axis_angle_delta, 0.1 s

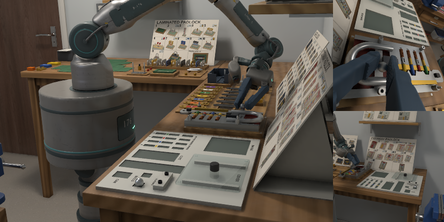R 569 1 76, -28 -75 -60, -96 24 14, 18. Base. Camera 748 -1232 423, -32 90 -29, 95 32 -3

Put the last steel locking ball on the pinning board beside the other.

position: -0.6 -1.7 0.2; rotation: 1.00 -0.02 0.00 1.9; gripper: 1.1
base: 0.0 0.0 0.0
